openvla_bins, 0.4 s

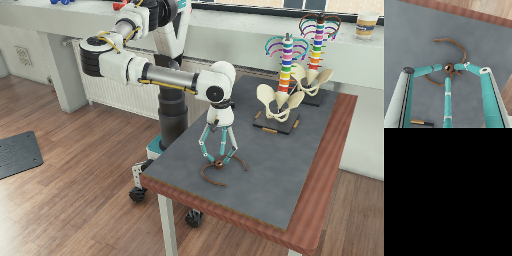R 94 98 1023, 4 83 56, -66 -40 64, 37, tips 0 -25 200, 22 13 200, -21 12 199. Base. Camera 1451, -4 -83 -55

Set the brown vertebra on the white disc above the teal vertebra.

129 141 138 128 127 128 53 128 128 128 128 128 128 128 128 128 128 128 128
